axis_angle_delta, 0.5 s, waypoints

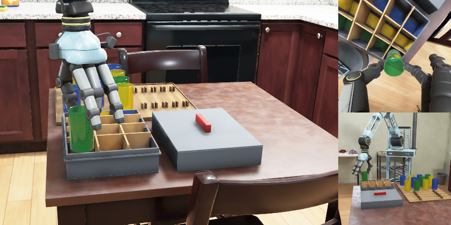R 723 -183 920, 3 -1 -100, 80 -60 3, 49, tips 0 -38 176, 30 98 176, 0 34 178, -30 99 175. Camera 1056 -1082 1247, -14 93 -33, 99 16 3

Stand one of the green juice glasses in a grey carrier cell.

position: 0.0 0.1 -5.5; rotation: -0.38 -0.92 0.10 0.2; gripper: 3.4; thumb: 0.0 1.4 -0.3; index: 0.0 0.0 0.0; middle: 0.0 -2.2 -0.6; ring: 0.0 0.0 0.0
